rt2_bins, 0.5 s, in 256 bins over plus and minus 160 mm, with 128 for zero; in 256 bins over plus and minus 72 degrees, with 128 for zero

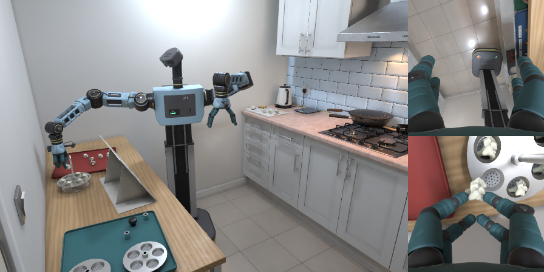R 264 -703 111, -1 0 -100, 100 5 -1, 19, tips 19 -18 131, 19 17 131, -19 8 128, -19 -8 128. L 514 161 357, 0 0 -100, 0 -100 0, 112, tips 19 66 131, 19 -66 131, -19 -66 131, -19 66 131. Base. Camera 1818 -190 760, -93 18 -33, 20 98 -3

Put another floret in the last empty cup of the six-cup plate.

0 137 129 127 128 128 130 245 128 128 128 128 128 128 128 128 128 128 128 128 128 128 128 128 128 128 0 128 128 128 128 128 128 128 128 128 128 128 128 128 128 128
